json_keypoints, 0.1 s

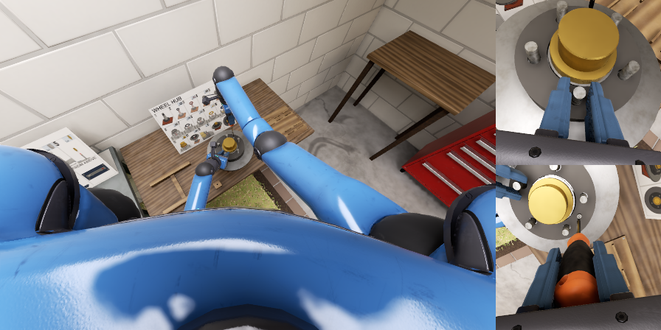R 604 130 275, 0 -2 -100, 91 42 -1, 33. L 485 160 131, 72 -19 -67, -25 -97 0, 20. Base. Camera 89 4 917, 40 3 -92, 8 -100 0
{"right": {"points": [604.8, 131.8, 395.0, 580.5, 118.6, 275.3, 628.5, 141.0, 274.8]}, "left": {"points": [399.2, 182.2, 211.3, 480.5, 140.6, 130.9, 490.4, 179.4, 130.8]}, "base": [0.0, 0.0, 0.000]}

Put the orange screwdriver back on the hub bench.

{"right": {"points": [604.0, 131.8, 401.7, 598.6, 121.9, 281.8, 610.6, 137.9, 281.6]}, "left": {"points": [399.2, 182.9, 211.6, 479.1, 136.3, 131.2, 491.5, 185.0, 131.0]}}
